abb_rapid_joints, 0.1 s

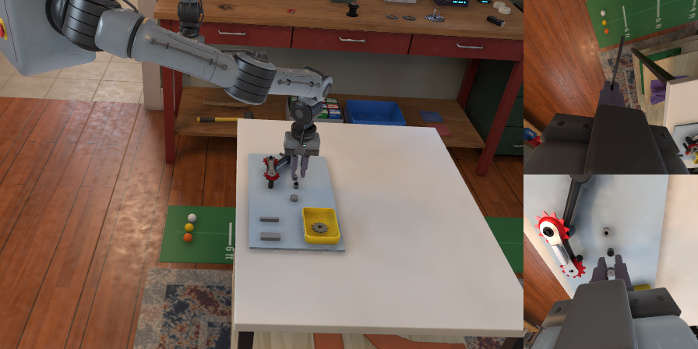R joints 68 43 -90 62 -69 -7 54, 544 -384 70, 0 0 -100, 81 -59 0, 17. L joints 74 31 -88 67 -78 -10 152, 568 246 129, 0 0 -100, 47 -88 0, 3. Torso joints 525. Base. Camera -372 -1293 984, 53 61 -59, 79 -61 7
T_ROB_R: MoveAbsJ [68.1,43.2,-90.1,62.0,-69.0,-6.9,53.6], vmax, fine, tool0;
T_ROB_R: g_MoveTo 17.2;
T_ROB_L: MoveAbsJ [73.8,31.4,-88.2,66.7,-78.2,-9.9,152.3], vmax, fine, tool0;
T_ROB_L: g_MoveTo 3.3;
Set_torso [524.9];
Set_base [0.0,0.0,0.0];

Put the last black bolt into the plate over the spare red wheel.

T_ROB_R: MoveAbsJ [67.7,42.9,-90.2,61.5,-68.6,-6.9,53.4], vmax, fine, tool0;
T_ROB_L: g_MoveTo 0.0;
Set_base [-0.1,0.0,0.0];
